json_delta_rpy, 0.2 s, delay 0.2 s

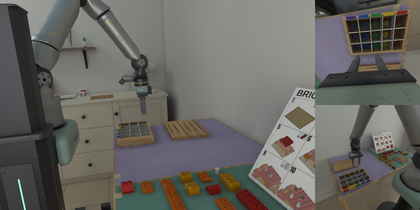R 255 -380 138, 0 0 -100, 100 -7 0, 45. Base. Camera -727 -252 369, 96 -19 -21, -21 -98 -6

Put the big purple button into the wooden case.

{"arm": {"position": {"x": 10.4, "y": -0.5, "z": 13.8}, "grip": 0.73}}
